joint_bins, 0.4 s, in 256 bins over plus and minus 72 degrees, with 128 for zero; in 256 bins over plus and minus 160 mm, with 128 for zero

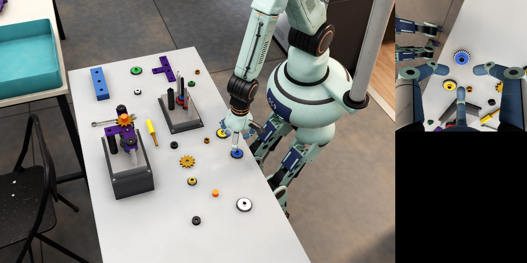R joints -17 21 131 -8 20 35, 325 105 68, 0 -1 -100, 98 -19 0, 49, tips 0 -32 134, 28 16 134, -29 16 134. Torso joints 275. Base. Camera 899 843 1147, -33 -58 -75, -87 49 1

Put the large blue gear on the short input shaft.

126 132 127 126 124 132 88 128 128 128 128 128 128 128 128 128 128 128 128 128
